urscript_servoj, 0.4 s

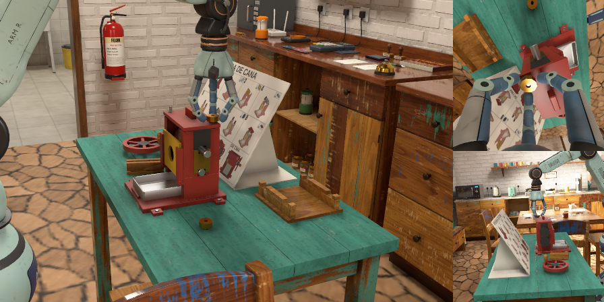R joints -10 13 92 -1 64 -117, 468 85 212, 0 1 -100, -61 79 1, 36, tips 0 -26 147, 22 13 147, -23 13 147. Torso joints 206. Base. Camera 27 -997 540, 38 86 -34, 92 -40 2
servoj([-0.1783, 0.2328, 1.6068, -0.0256, 1.1248, -2.0435])
rq_move(191)
set_thumb([0.000, -0.026, 0.147])
set_index([0.022, 0.013, 0.147])
set_middle([-0.023, 0.013, 0.147])
set_torso([0.206])
set_base([0.000, 0.000, 0.0000])

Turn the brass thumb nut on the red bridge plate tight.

servoj([-0.1789, 0.2381, 1.6008, -0.0272, 1.1332, -2.8377])
set_index([0.023, 0.012, 0.147])
set_middle([-0.022, 0.013, 0.147])
